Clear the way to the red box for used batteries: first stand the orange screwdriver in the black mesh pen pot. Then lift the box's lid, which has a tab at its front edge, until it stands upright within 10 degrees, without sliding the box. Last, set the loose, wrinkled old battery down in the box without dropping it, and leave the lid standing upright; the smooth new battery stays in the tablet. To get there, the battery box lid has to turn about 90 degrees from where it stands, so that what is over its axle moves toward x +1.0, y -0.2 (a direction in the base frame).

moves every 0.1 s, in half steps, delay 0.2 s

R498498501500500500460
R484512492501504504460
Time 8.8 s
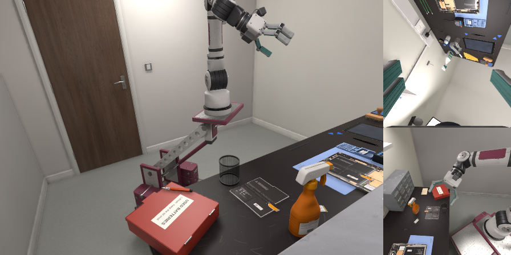C522 R578509452579560486485540590120e532453545

R460534478503508510460
R440552469504512515460
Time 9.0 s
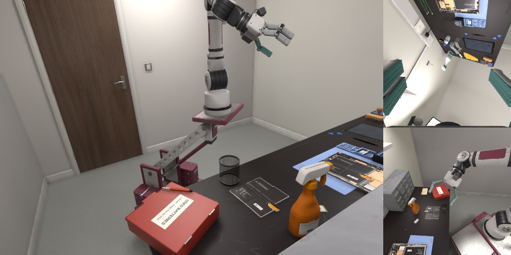C522 R577509452579560486485540590109e532453545

R430560463505514519460
R428566463506514521462
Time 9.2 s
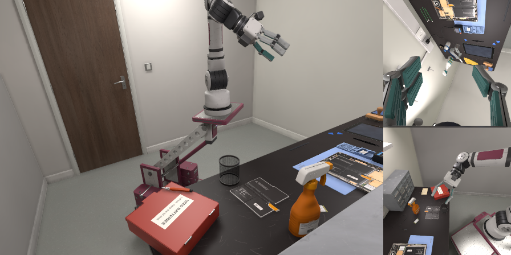C522 R572514449575564484487538591072e533453544

R428566463505514519500
R426566461503514520500
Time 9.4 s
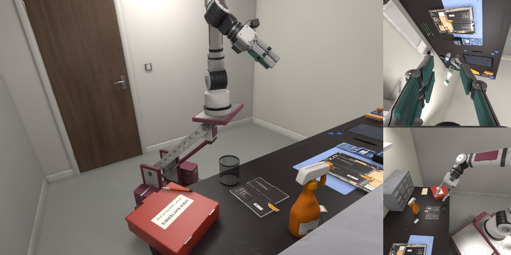C522 R564521445570569482489536593027e533454540

R425564460504514522500
R426564461506516521500
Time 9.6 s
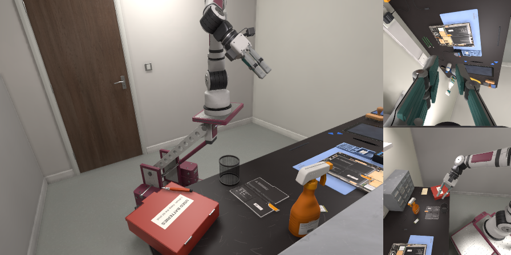C522 R556529441564574480491533594026e533454535

R426564461506516521500
R428564463503514520500
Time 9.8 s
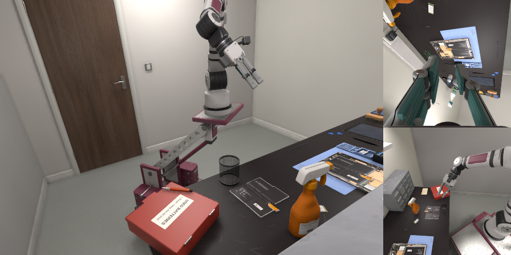C522 R548536436557579478494531595026e533456530

R428564463503514520500
R426564461506516521500
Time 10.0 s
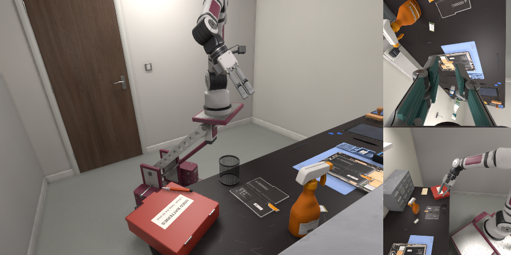C522 R540544432549584477497528596026e533457524

R426564461506516521500
R428562463503514520500
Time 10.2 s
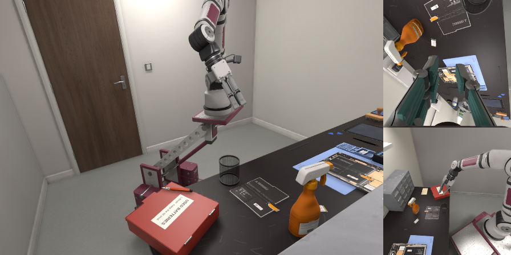C522 R532551428542588476500526597026e533459519

R426564464503514520500
R428562463503516520500
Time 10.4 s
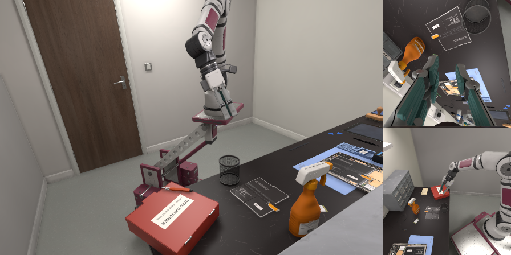C522 R524558423534591476504524597026e533462512

R428562463503516520500
R430562463503514520500
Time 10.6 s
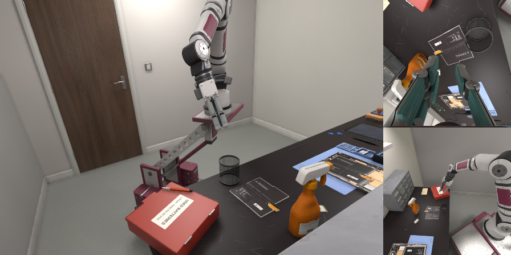C522 R516566419526594476507523597026e533466505

R429562462504514522500
R429562462504514522500
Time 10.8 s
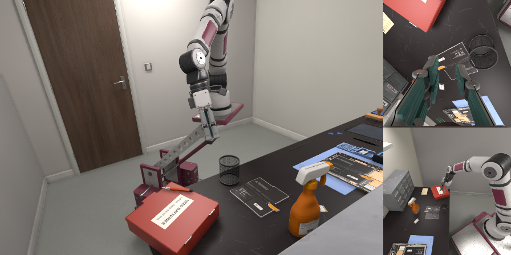C522 R508573415518596477511522597026e533470498

R429562462503516520500
R436556467504514518500
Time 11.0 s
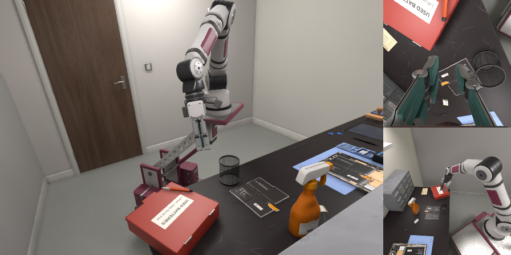C522 R500580410509597478515520597026e533475491

R445546472502512516500
R464530483501508512500
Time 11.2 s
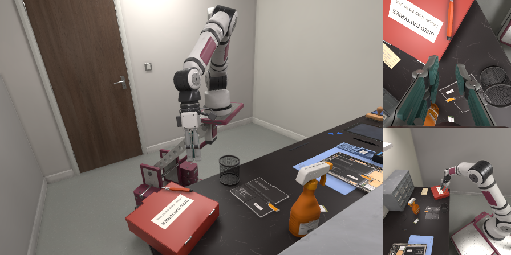C522 R492587406501598480519520596026e533482484

R487510493
hold
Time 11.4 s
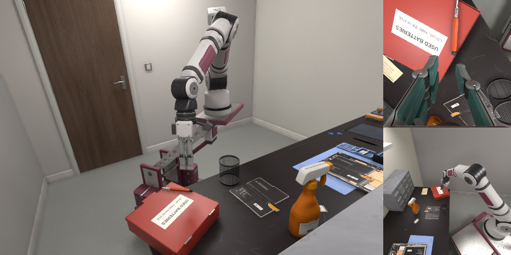C522 R487592404495598481522519596026e533487479

hold
hold
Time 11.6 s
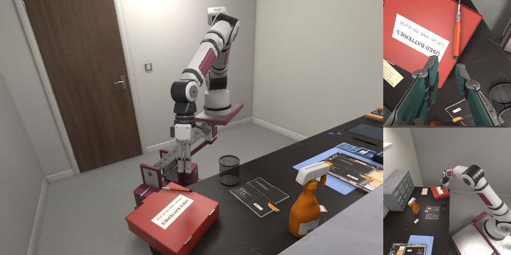C522 R486593403494598482522519596026e533490477

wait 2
R501494504
hold
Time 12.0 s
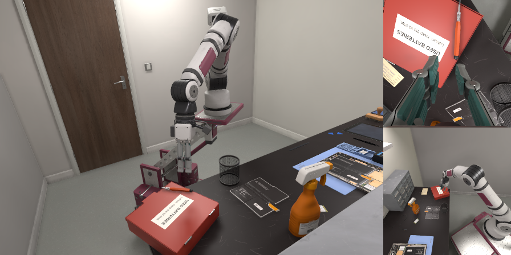C522 R486593403494598481522519596026e533489477

hold
hold
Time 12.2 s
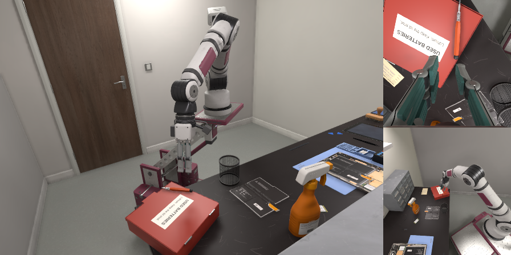C522 R486593403494598481522520596026e533489477

R497526502510500497500
R492556503519502492500
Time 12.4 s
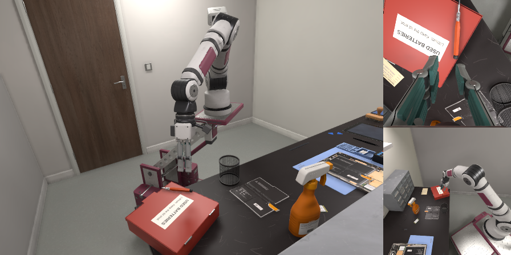C522 R486593403494598481522520596026e533489478

R492572503524504491500
R492568503522502493500
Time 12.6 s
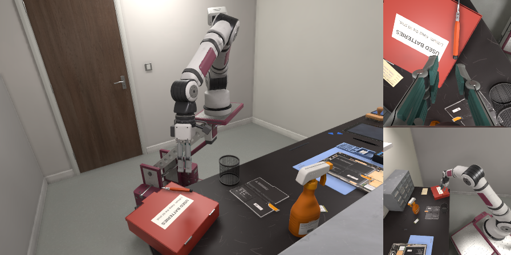C522 R486595403495599484522517596026e533491476

R498560504515502493500
R498544504
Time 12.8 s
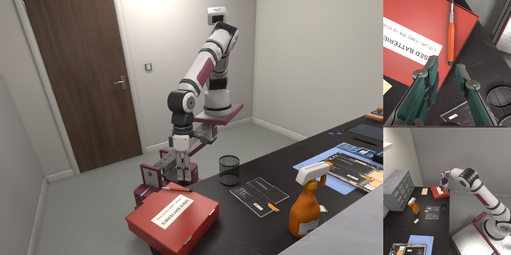C522 R485603403498600493524507597026e531499471

R500534503502500499500
R500528503
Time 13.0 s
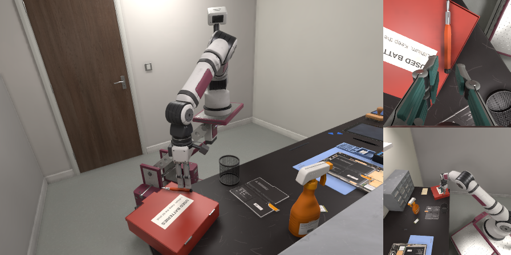C522 R484610403500600500525500597026e528506467

R498514501
R500502503
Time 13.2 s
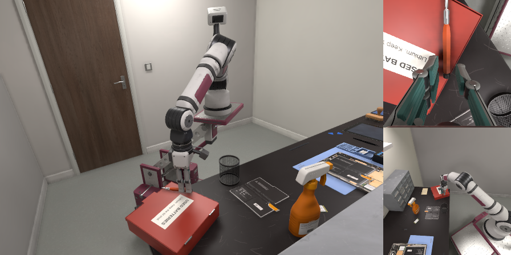C522 R484614404501600501525499597026e528509465

hold
hold
